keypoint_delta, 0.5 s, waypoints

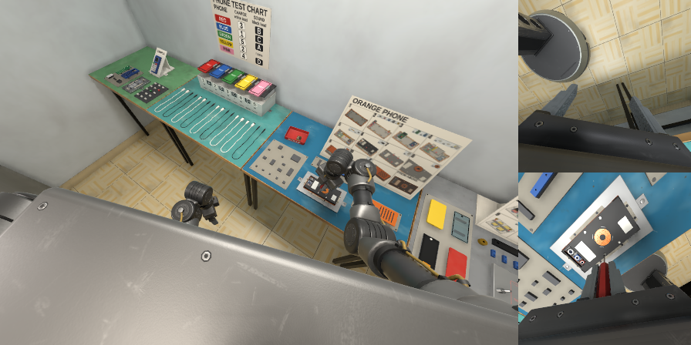R 294 741 367, 0 100 1, 47 1 -89, 16. L -211 778 257, 0 100 0, -38 0 93, 94. Base. Camera 841, 0 86 51, 100 0 0

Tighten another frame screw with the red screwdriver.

R502503499498500479500500523 L500500500 B500500500
